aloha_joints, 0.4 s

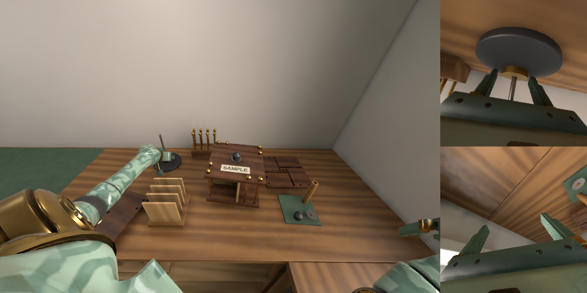R joints 55 -20 34 97 96 137 92, 578 -306 944, 34 -1 -94, 0 100 -1, 110. L joints 10 46 12 73 43 -52 36, 489 674 800, 58 41 -70, -58 81 0, 66. Torso joints 309. Base. Head 36 37. Camera 148 51 1360, 65 47 -60, 58 -81 0
[0.166, 0.801, 0.214, 1.282, 0.747, -0.910, 0.621, 0.60, 0.960, -0.351, 0.599, 1.689, 1.676, 2.384, 1.603, 1.00, 0.309, 0.000, 0.000, 0.000, 0.621, 0.643]

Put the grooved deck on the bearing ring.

[0.051, 0.814, 0.298, 1.456, 0.772, -1.019, 0.711, 0.60, 0.960, -0.351, 0.599, 1.689, 1.676, 2.384, 1.602, 1.00, 0.309, 0.000, 0.000, 0.000, 0.621, 0.643]
